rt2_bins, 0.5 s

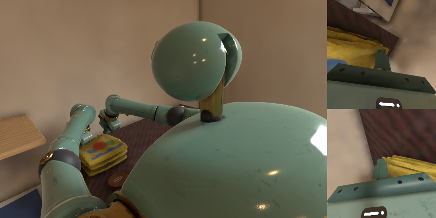R 765 -100 66, 57 6 -82, -82 -8 -57, 0. L 743 62 68, 54 13 -83, 80 20 56, 0. Base. Camera -72 265 487, 69 -64 -35, -70 -72 -6

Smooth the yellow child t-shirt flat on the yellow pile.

0 128 128 124 128 128 128 255 128 128 125 128 128 128 255 128 128 128
